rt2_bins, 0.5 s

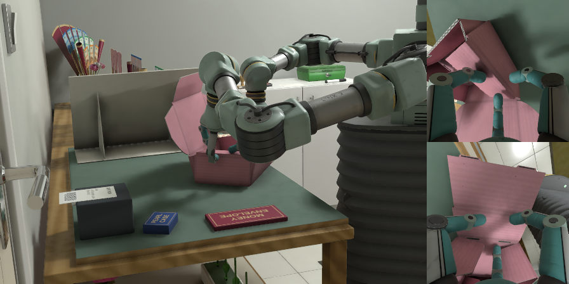R 493 -151 35, 0 3 -100, -92 39 2, 75, tips 0 -30 132, 26 15 133, -67 36 147. L 520 127 94, 14 -32 -94, 6 95 -31, 45, tips 0 30 133, 27 -15 133, -26 -15 133. Base. Camera 90 1405 439, 32 -92 -23, -95 -32 -4

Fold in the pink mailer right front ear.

0 113 153 127 127 127 151 115 128 128 128 128 128 128 129 133 128 128 128 128 128 128 128 155 128 128 128 128 128 128 128 128 128 128 128 128
